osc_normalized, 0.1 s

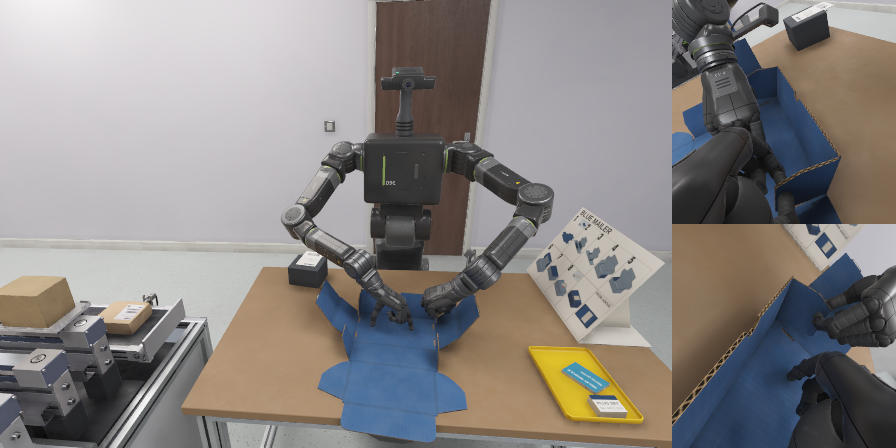R 464 -10 13, 15 1 -99, 2 100 1, 72, tips 16 -13 122, 16 104 124, 6 44 74, -10 40 66, -22 39 60. L 440 115 53, -26 1 -97, 2 100 1, 0, tips 18 -34 106, 20 -50 107, 6 -45 63, -10 -43 56, -22 -42 50. Base. Camera 1407 0 727, -91 -17 -37, -17 98 -3

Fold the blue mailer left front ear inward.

[0.000, 0.000, 0.000, 0.000, 0.000, 0.000, -0.19, 0.000, 0.000, 0.000, 0.000, 0.000, 0.000, 0.000, 0.000, 0.000, 0.000, 0.000, 0.000, 0.000, 0.000, 0.000, -0.040, 0.002, 0.026, -0.012, -0.155, 0.006, 0.95, 0.001, 0.005, 0.007, 0.000, 0.000, 0.000, 0.000, 0.000, 0.000, 0.000, 0.000, 0.000, 0.000, 0.000, 0.000, 0.000, 0.000, 0.000]
